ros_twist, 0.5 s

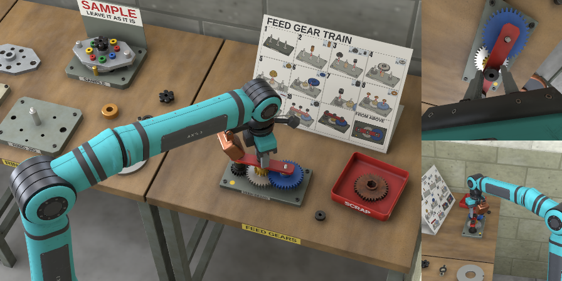R 559 -410 98, 0 0 -100, -79 -61 0, 35. Camera -524 -809 1565, 57 29 -77, 36 -93 -8

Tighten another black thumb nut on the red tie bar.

twist: {linear: {x: 0.000, y: 0.001, z: 0.001}, angular: {x: 0.00, y: 0.00, z: -0.06}}
gripper: {position: 0.022}
